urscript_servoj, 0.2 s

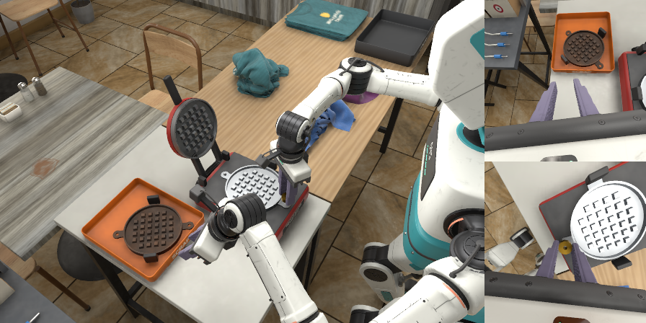R joints 92 1 -84 77 -90 97 -150, 452 58 916, 1 0 -100, 72 -70 1, 28. L joints 73 56 -54 99 -117 84 35, 608 324 983, 57 -1 -82, -3 -100 0, 37. Torso joints 302. Base. Camera 298 689 1770, 27 -61 -74, -93 -37 -4
servoj([1.6106, 0.0157, -1.4641, 1.3455, -1.5634, 1.6847, -2.6119]) # right
rq_move(199) # right
servoj([1.2772, 0.9736, -0.9507, 1.7340, -2.0419, 1.4699, 0.6030]) # left
rq_move(182) # left
set_torso([0.302])
set_base([0.000, 0.000, 0.0000])

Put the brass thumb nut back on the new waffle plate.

servoj([1.6076, 0.0178, -1.4643, 1.3447, -1.5627, 1.6839, -2.6132]) # right
rq_move(255) # right
set_base([0.000, 0.000, 0.0001])
